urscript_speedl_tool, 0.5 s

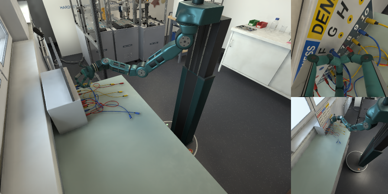R -449 662 896, -59 73 -36, 62 69 38, 1, tips 0 -5 133, 9 5 137, -9 5 137. Base. Camera 792, 1 64 76, 100 -2 0

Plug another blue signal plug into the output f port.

speedl(in_tool([-0.002, -0.016, 0.015, 0.00, 0.00, 0.00]), a=5)
rq_move(255)
set_thumb([0.000, 0.000, 0.000])
set_index([0.000, 0.000, 0.000])
set_middle([0.000, 0.000, 0.000])
set_base([0.000, 0.000, -0.002])
